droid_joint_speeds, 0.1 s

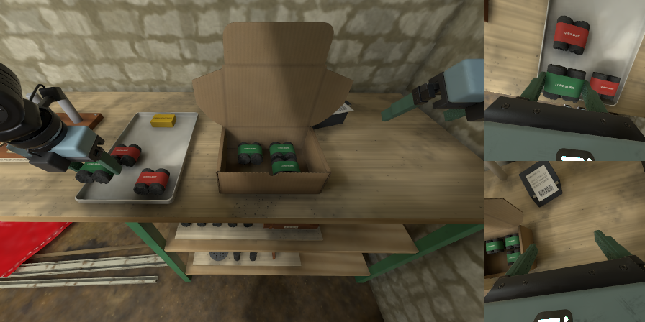R joints 136 65 -77 118 79 -86 49, 547 -314 1004, 57 3 -82, 5 -100 0, 110. L joints 147 70 -105 124 87 -83 56, 479 332 890, 27 1 -96, 4 -100 0, 68. Torso joints 294. Base. Head 3 46. Camera 228 5 1195, 69 4 -72, 5 -100 0

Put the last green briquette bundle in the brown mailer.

[-0.01, 0.00, 0.00, -0.01, 0.00, 0.01, -0.01, 0.00, 0.01, -0.69, 0.27, -0.13, 0.24, -0.14, 0.54, 0.41, 0.001, 0.000, 0.000, 0.00, 0.00, 0.00]
